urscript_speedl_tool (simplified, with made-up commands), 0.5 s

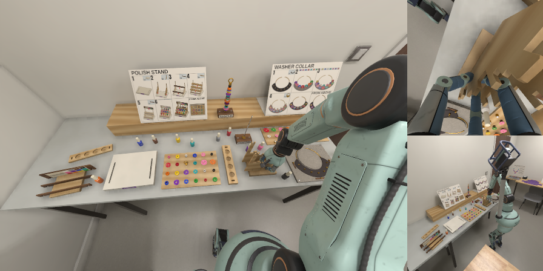R 339 683 307, 0 100 1, -7 -1 100, 0, tips 0 -11 146, 5 5 145, -4 5 146. Base. Head 9 53. Camera 1551, 0 80 60, 100 0 0

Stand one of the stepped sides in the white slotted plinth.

speedl(in_tool([0.003, -0.002, -0.078, 0.00, 0.00, 0.07]), a=5)
rq_move(190)
set_thumb([0.000, 0.000, 0.000])
set_index([0.000, 0.000, 0.000])
set_middle([0.000, 0.000, 0.000])
set_base([0.000, 0.000, 0.000])
set_head([0.00, 0.00])
